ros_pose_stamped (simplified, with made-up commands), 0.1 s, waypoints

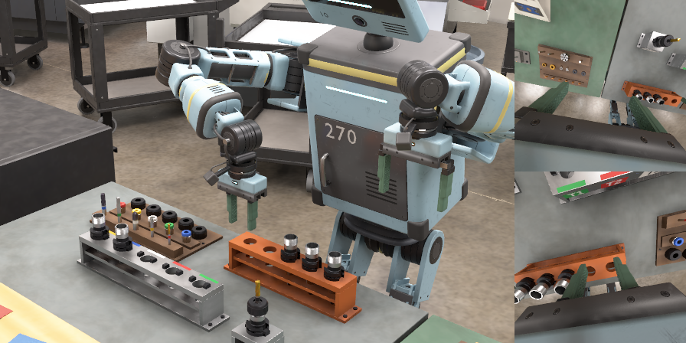R 395 -110 166, -1 0 -100, 0 -100 0, 48. L 457 357 401, 0 0 -100, 0 -100 0, 110. Base. Camera 1644 998 1021, -70 -59 -40, -65 76 0
right_pose: {position: {x: 0.3949, y: -0.1103, z: 0.1663}, orientation: {x: 1.000, y: 0.001, z: -0.004, w: 0.000}}
right_gripper: {position: 0.0477}
left_pose: {position: {x: 0.4572, y: 0.3566, z: 0.4007}, orientation: {x: -1.000, y: -0.001, z: 0.001, w: 0.000}}
left_gripper: {position: 0.1100}
base: {forward: 0.0000, left: 0.0000, turn_left: 0.000}

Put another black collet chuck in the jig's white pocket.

right_pose: {position: {x: 0.3633, y: -0.0453, z: 0.1727}, orientation: {x: 1.000, y: 0.002, z: -0.012, w: -0.002}}
left_pose: {position: {x: 0.4573, y: 0.3568, z: 0.4017}, orientation: {x: -1.000, y: 0.000, z: 0.000, w: 0.000}}
base: {forward: -0.0002, left: 0.0000, turn_left: 0.000}
